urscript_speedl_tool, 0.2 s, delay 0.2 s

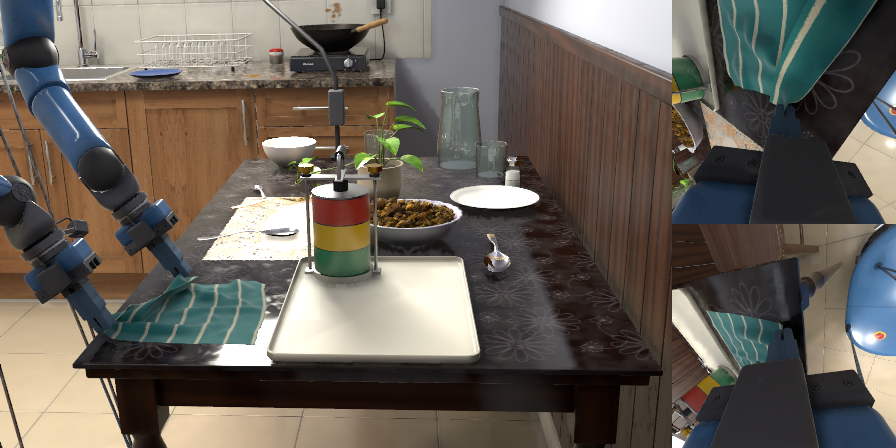R -367 499 1151, 52 85 -3, -85 52 6, 2. L -287 501 1368, 56 83 -4, -83 56 6, 2. Base. Camera 525, -1 29 96, 100 3 0

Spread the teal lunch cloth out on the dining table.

speedl(in_tool([0.000, 0.000, 0.000, 0.00, 0.00, 0.00]), a=5) # right
rq_move(255) # right
speedl(in_tool([0.000, 0.000, 0.000, 0.00, 0.00, 0.00]), a=5) # left
rq_move(184) # left
set_base([0.000, 0.000, 0.00])
